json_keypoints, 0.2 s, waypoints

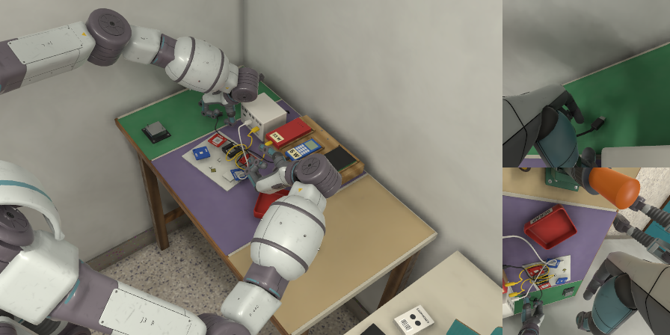R 678 -27 212, 21 97 -6, -65 10 -75, 12, tips 21 35 153, 23 81 155, 9 54 93. L 780 349 10, -2 3 -100, 42 -91 -3, 30, tips 24 -23 135, 24 -93 136, 9 -54 93. Base. Camera 87 -815 1234, 40 55 -74, 82 -58 1
{"right": {"points": [652.0, -143.8, 219.0, 688.3, -28.4, 224.1, 667.3, -25.2, 200.0], "thumb": [20.9, 35.1, 153.0], "index": [22.9, 81.3, 155.1], "middle": [8.8, 54.1, 92.9]}, "left": {"points": [782.4, 345.4, 129.5, 790.5, 325.9, 8.7, 769.4, 371.5, 10.4], "thumb": [24.0, -23.0, 135.2], "index": [24.1, -93.3, 136.5], "middle": [8.8, -54.2, 92.8]}, "base": [0.0, 0.0, 0.000]}

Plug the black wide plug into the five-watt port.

{"right": {"points": [652.5, -143.9, 218.3, 688.4, -28.5, 224.2, 667.6, -25.3, 199.8], "thumb": [21.0, 35.1, 153.0], "index": [22.8, 81.6, 154.9], "middle": [8.7, 54.1, 93.1]}, "left": {"points": [782.6, 345.4, 129.6, 790.7, 326.0, 8.8, 769.7, 371.6, 10.5], "thumb": [24.0, -24.4, 134.2], "index": [24.0, -91.9, 136.0], "middle": [8.8, -54.2, 92.9]}, "base": [-0.3, 0.0, 0.000]}
